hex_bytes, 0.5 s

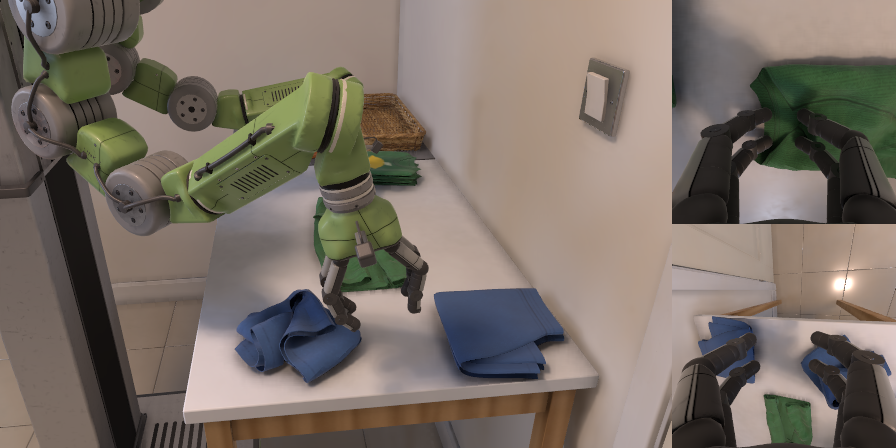R 50 410 588, 25 97 3, -96 25 -11, 60, tips 19 -38 147, 18 38 146, -18 38 147, -18 -38 147. L 8 539 1187, 0 100 -3, 11 -3 -99, 27, tips 19 22 147, 18 -21 147, -18 -22 147, -18 21 146. Base. Camera 1336, -1 45 89, 100 1 0

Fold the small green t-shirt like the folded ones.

8008008008008008008548008008008008008008008008008008008007FD7FE80A798804802D787F87C07EA8008547E38008557E280079E7DF800800800
